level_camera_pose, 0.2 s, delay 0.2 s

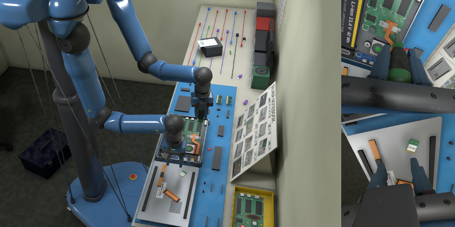R 5 1149 963, 0 100 0, 98 0 -20, 44. L 127 1087 1186, 0 100 0, 100 0 3, 30. Base. Camera 1259, -1 67 74, 100 1 0
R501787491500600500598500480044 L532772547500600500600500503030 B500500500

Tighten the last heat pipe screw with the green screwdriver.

L532772547500600500554500584020
